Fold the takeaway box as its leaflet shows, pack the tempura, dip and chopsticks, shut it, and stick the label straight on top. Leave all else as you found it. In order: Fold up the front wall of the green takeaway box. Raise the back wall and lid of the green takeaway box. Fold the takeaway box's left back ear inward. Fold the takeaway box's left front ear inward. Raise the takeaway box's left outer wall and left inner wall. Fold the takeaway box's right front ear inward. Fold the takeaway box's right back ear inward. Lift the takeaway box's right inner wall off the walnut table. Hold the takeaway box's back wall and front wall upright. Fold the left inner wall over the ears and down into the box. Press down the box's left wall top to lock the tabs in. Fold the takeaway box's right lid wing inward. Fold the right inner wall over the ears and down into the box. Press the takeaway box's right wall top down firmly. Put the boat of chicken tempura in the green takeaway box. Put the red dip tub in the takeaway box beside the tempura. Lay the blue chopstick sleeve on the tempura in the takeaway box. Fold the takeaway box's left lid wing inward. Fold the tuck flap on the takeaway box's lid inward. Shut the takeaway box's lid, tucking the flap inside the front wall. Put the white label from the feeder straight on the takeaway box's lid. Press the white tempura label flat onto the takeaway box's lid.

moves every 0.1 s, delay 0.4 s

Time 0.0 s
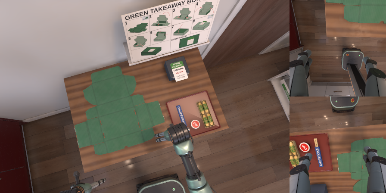C577 R531748258500600500403500474126t500425646i512574647m488574647e562700185 L430748198500600500597500526126t500575645i512426647m488426647e448716125

R501499499 L501499499
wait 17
R501498499500501501500t500501500i500499500m500499500 L502499499500501500500t500499500i500501500m500501500
R499491497499506504500t500509500i500491500m500491500 L509500500502507498500t500491500i500509500m500509500
R496484495497512507500t500512500i500488500m500488500 L517500501504513497500t500488500i500512500m500512500
R495485494496514509500t500511500i500489500m500489500 L521500501504516496500t500489500i500511500m500511500
R495491494496514509500t500508499i500490499m500490499 L521500501504516496500t500491500i500511500m500511500
R495497495495515509500t500507500i500489500m500489500 L521500501505516496500t500493500i500511500m500511500
R495499495495515509500t500506500i500489500m500489500 L521500501505516496500t500494500i500511500m500511500
